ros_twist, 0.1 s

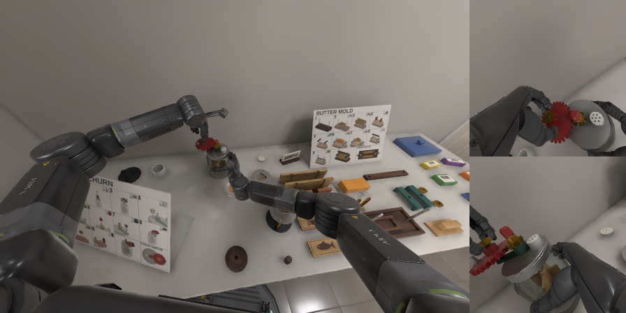R 576 148 83, 41 83 -37, 90 -44 0, 96, tips 15 -11 123, 21 113 119, 4 113 123, -13 110 120, -28 106 101. L 592 210 211, 0 0 -100, -97 -25 0, 34, tips 15 -22 124, 23 -71 125, 6 -71 125, -10 -41 65, -21 -40 58. Base. Head 7 46. Camera 73 12 653, 69 8 -72, 12 -99 0

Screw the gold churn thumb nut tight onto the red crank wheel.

right_twist: {linear: {x: 0.000, y: 0.000, z: 0.000}, angular: {x: 0.00, y: 0.00, z: 0.00}}
right_gripper: {position: 0.094}
right_thumb: {thumb_x: 0.000, thumb_y: 0.000, thumb_z: 0.000}
right_index: {index_x: 0.000, index_y: 0.000, index_z: 0.000}
right_middle: {middle_x: 0.000, middle_y: 0.000, middle_z: 0.000}
right_ring: {ring_x: 0.000, ring_y: 0.000, ring_z: 0.000}
right_little: {little_x: 0.000, little_y: 0.000, little_z: 0.000}
left_twist: {linear: {x: 0.006, y: -0.001, z: -0.006}, angular: {x: 0.01, y: -0.06, z: 1.81}}
left_gripper: {position: 0.034}
left_thumb: {thumb_x: 0.000, thumb_y: 0.000, thumb_z: 0.000}
left_index: {index_x: 0.000, index_y: 0.000, index_z: 0.000}
left_middle: {middle_x: 0.000, middle_y: 0.000, middle_z: 0.000}
left_ring: {ring_x: 0.000, ring_y: 0.000, ring_z: 0.000}
left_little: {little_x: -0.004, little_y: 0.011, little_z: 0.005}
cmd_vel: {linear: {x: 0.000, y: 0.000}, angular: {z: 0.00}}
head: {pan: 0.00, tilt: 0.00}
